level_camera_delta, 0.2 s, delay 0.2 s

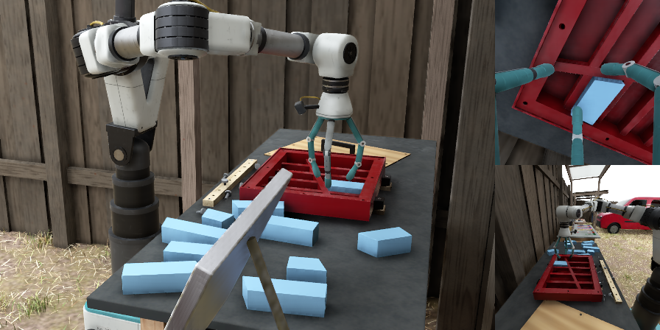R 199 437 1316, 1 100 1, 31 -1 95, 71, tips 0 -42 199, 36 21 200, -37 21 199. Base. Camera 521, 0 30 96, 100 0 0

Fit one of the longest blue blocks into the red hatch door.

R413497401499507501501t500500500i500500500m500500500 B500500500
